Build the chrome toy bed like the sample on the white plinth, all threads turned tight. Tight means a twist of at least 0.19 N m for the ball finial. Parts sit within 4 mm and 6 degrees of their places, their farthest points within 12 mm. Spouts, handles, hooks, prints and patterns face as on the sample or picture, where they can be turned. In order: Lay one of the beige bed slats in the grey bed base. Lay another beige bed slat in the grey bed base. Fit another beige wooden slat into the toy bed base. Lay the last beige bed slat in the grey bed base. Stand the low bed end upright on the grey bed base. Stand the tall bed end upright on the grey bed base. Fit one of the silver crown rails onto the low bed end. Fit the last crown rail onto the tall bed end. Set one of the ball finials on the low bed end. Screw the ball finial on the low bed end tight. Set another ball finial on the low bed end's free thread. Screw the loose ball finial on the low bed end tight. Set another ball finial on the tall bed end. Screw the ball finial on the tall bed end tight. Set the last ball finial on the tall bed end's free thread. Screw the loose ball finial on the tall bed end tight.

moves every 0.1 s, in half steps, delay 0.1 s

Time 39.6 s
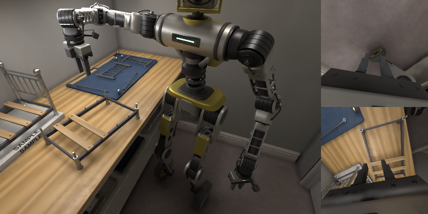C538 R416594428500600502583502444039e421550498 L598733374500600500401500489030e613616407

hold
R500506500 L500504500
R500516500e500512500 L500516500e498514498
R500528500e500526500 L500528500e500528500
R500538500e500538500 L500538500e500538500
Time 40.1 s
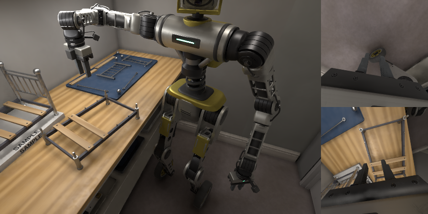C538 R416597428500600502583502445039e421553498 L598737374500600500401500489030e612619407

R500548500e500542500 L500548500e495544495
R500550500e500542500 L500552500e493546493
R500544500e500540500 L500544502e498542498
R500540500e500540500 L500538500e502540502
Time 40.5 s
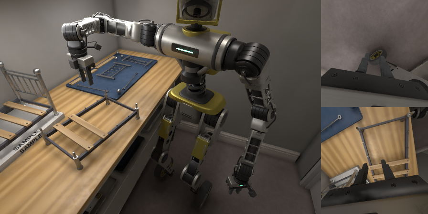C538 R416608428500600503583502445039e421562498 L598747374500600500401500489030e611629406

R500540500e500542500 L500540500e502540502
R500540500e500542500 L500542500e500542500
R500540500e500542500 L500540500e500540500
R500540500e500540500 L500540500e500540500
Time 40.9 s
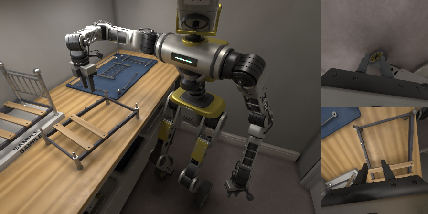C538 R416617428500600502583502445039e421571498 L598756374500600500401500489030e611638406

R500540500e500540500 L500540500e500540500
R500538500e500540500 L500538500e502540500
R500538500e500540500 L500538500e502540500
R500540500e500540500 L500540500e500540500
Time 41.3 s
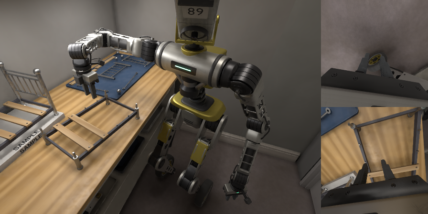C538 R416625428500600502583502445039e421580498 L598765374500600500401500489030e611647406

R500540500e500540500 L500540500e500540500
R500538500e500540500 L500538500e502540502
R500530500e500538498 L500530500e507536509
R500518500e498526498 L500518500e507522507
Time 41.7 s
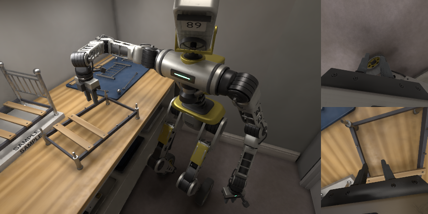C538 R416634428500600502583502445039e421589498 L598773374500600500401500489030e612655407

hold
hold
L500500500
hold
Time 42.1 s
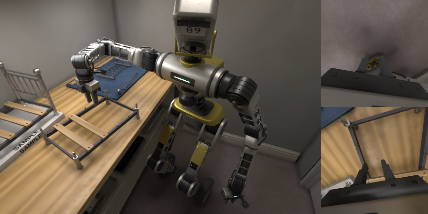C538 R416634428500600502583502445039e421590498 L598774374500600500401500489030e613656407

hold
B500500503
B500500514
R500500500 B500500531
R500500498 B500500548
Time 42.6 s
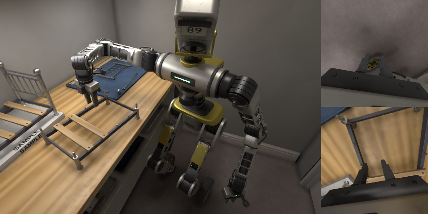C538 R417634423500600502586502449039e418590493 L601774377500600500401500484030e614656410

L502502502 B500500558
R500500498 B500500561
B500500557
B500500546
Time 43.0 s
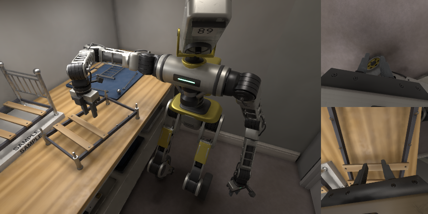C538 R422634401499600502594502465039e410590470 L611774390500600500406500467030e618656424

B500500530
L500500498 B499500513
R500500502 L498500498 B493500502
B481500498
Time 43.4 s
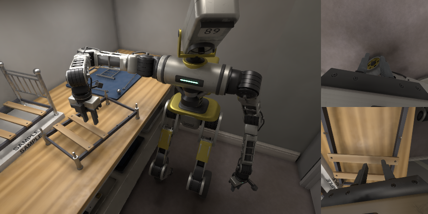C538 R424634396499600503595502470039e409590464 L614774394500600500408500462030e619656430

R499500504 B467500499
B455500500
B447500500
B441500500
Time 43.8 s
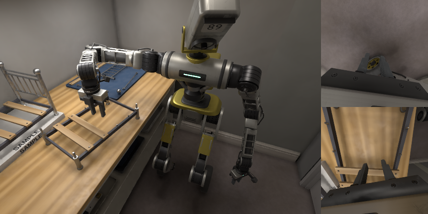C538 R431634413499600502595502470039e416590482 L621774411500600500407500462030e626656446

B439500500
B441500500
B446500500
R500500498 B454500500
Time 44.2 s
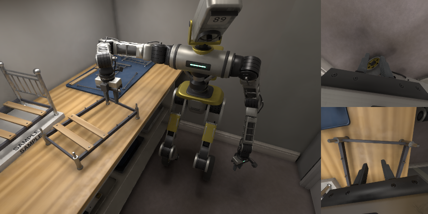C538 R441634437499600502595502470039e426590506 L631774435500600500407500462030e636656470

B464500500
B477500500
B491500499
B499500491
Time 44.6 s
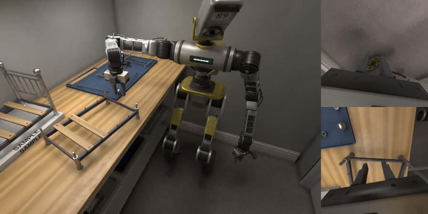C538 R446634448499600502595502470039e431590516 L635774445500600500407500462030e640656481

B501500475
R500500502 B501500457
R499500504 L500500498 B500500445
B499500440
